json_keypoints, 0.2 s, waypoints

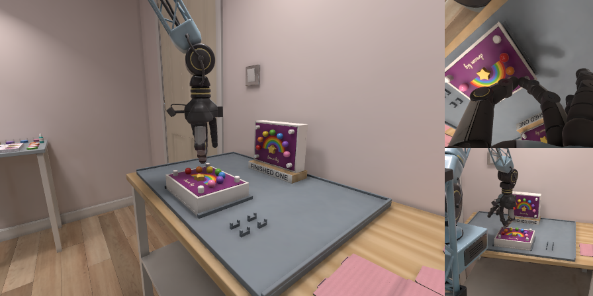R 722 71 114, 2 5 -100, 43 90 5, 0, tips 0 -12 176, 30 114 165, 0 8 179, -30 114 165. Camera 521 -548 280, 39 90 -22, 92 -40 -1
{"arm": {"points": [719.5, 65.1, 233.6, 718.1, 61.5, 113.3, 726.7, 79.6, 114.3], "thumb": [0.0, -11.9, 175.8], "index": [30.3, 114.4, 165.1], "middle": [0.0, 7.7, 178.7], "ring": [-30.3, 114.3, 164.9]}}

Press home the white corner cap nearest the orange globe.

{"arm": {"points": [736.8, 77.8, 230.3, 735.1, 74.5, 109.9, 743.7, 92.6, 111.0], "thumb": [0.0, -10.3, 175.7], "index": [30.3, 115.2, 164.4], "middle": [0.0, 3.2, 176.8], "ring": [-30.3, 114.9, 164.9]}}
